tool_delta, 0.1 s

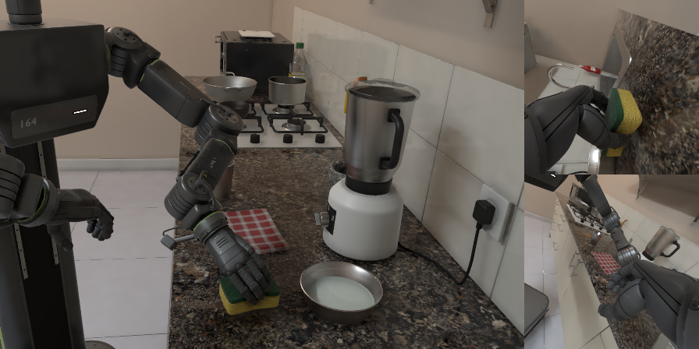R -262 387 627, -2 96 28, 62 -21 76, 29, tips 12 18 104, 18 61 105, 3 60 105, -10 61 102, -23 63 91. L 2 520 683, 54 84 1, -35 21 91, 43, tips 13 -13 104, 18 -69 105, 4 -69 105, -10 -65 102, -24 -67 92. Camera 569, 2 40 92, 100 -5 0

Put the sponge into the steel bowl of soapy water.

R500500500500500500501t500500500i500500500m500500500r500500500l500500500 L451485490500500500484t500493500i500506499m500504500r500503500l500502500
